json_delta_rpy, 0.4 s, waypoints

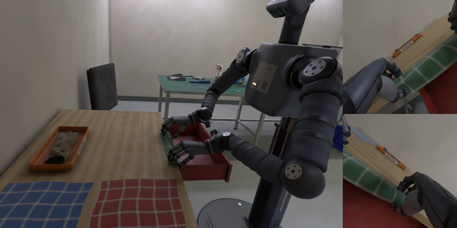R 463 -145 803, 52 5 -85, 85 8 53, 35, tips 15 24 124, 21 73 125, 4 76 125, -13 70 122, -27 72 109. L 465 75 802, 53 -6 -85, -84 10 -53, 33, tips 15 -25 124, 21 -71 125, 4 -75 125, -12 -69 122, -27 -71 109. Base. Camera 650 769 1279, -19 -91 -36, -98 17 9

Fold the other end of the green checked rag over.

{"right": {"position": {"x": -0.1, "y": 0.3, "z": 3.7}, "rotation": {"roll": 1.1, "pitch": -11.8, "yaw": -0.1}, "grip": 0.43, "thumb": {"thumb_x": 0.0, "thumb_y": -6.4, "thumb_z": 0.9}, "index": {"index_x": 0.0, "index_y": 4.6, "index_z": 1.0}, "middle": {"middle_x": 0.0, "middle_y": 1.6, "middle_z": 1.0}, "ring": {"ring_x": 0.0, "ring_y": 6.9, "ring_z": 0.0}, "little": {"little_x": 0.0, "little_y": 7.2, "little_z": 0.0}}, "left": {"position": {"x": 0.2, "y": -0.6, "z": 4.9}, "rotation": {"roll": -1.7, "pitch": -11.5, "yaw": 0.2}, "grip": 0.34, "thumb": {"thumb_x": 0.0, "thumb_y": 1.0, "thumb_z": 0.0}, "index": {"index_x": 0.0, "index_y": 0.4, "index_z": 0.1}, "middle": {"middle_x": 0.0, "middle_y": 0.8, "middle_z": 0.0}, "ring": {"ring_x": 0.0, "ring_y": 2.4, "ring_z": 0.0}, "little": {"little_x": 0.0, "little_y": 2.0, "little_z": 0.0}}, "base": {"forward": 0.1, "left": 0.0, "turn_left": 0.0}}
